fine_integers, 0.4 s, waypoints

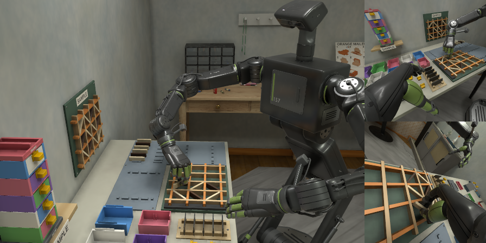R 532 -92 46, 6 7 -100, -15 99 6, 3, tips 15 37 124, 23 56 125, 7 55 125, -10 35 62, -21 40 54. L 534 272 146, -26 -46 -85, -70 70 -16, 96, tips 15 12 123, 21 -106 124, 4 -106 125, -13 -107 122, -28 -104 102. Base. Camera 1103 815 731, -50 -78 -38, -84 54 -2
53202,-9200,4554,-2309,30646,996,309,1513,3740,12356,2317,5574,12481,678,5523,12486,-993,3541,6187,-2116,4003,5357,53377,27174,14559,9671,-24817,4847,9600,1506,1198,12309,2108,-10565,12424,399,-10619,12530,-1252,-10690,12154,-2813,-10437,10222,0,0,0

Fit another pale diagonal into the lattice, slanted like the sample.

52947,-9309,4172,-2302,30833,943,0,1693,5277,11801,2186,4870,12207,603,4820,12130,-1001,3536,6188,-2085,3999,5407,53370,27178,14556,9677,-24821,4836,9600,1506,1197,12309,2108,-10565,12424,399,-10619,12530,-1252,-10690,12154,-2813,-10437,10222,1,-4,0
